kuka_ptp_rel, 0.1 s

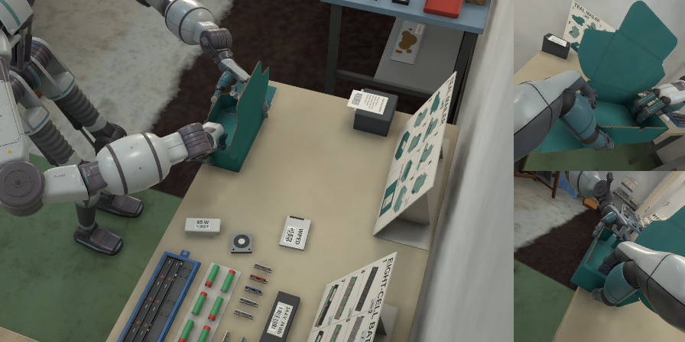R joints 74 50 -71 101 97 -56 -52, 627 -117 862, 1 7 -100, 1 100 7, 22, tips 21 38 153, 30 81 155, 6 81 155. L joints 23 38 -24 114 57 -31 46, 617 76 868, 7 -86 -50, -100 -5 -5, 91, tips 20 3 153, 30 -52 80, 7 -164 145. Torso joints 502. Base. Camera 1212 -1196 2352, -23 57 -79, 94 34 -3

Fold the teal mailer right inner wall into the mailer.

R: PTP_REL {A1 -0.88, A2 0.28, A3 0.84, A4 -0.45, A5 1.87, A6 0.46, A7 -1.92}
R: GRIP(10.1)
R: SET_thumb({thumb_x 1.0, thumb_y 7.8, thumb_z -2.9})
R: SET_index({index_x 0.0, index_y -6.7, index_z -1.9})
R: SET_middle({middle_x 0.0, middle_y -4.1, middle_z -1.9})
L: GRIP(76.0)
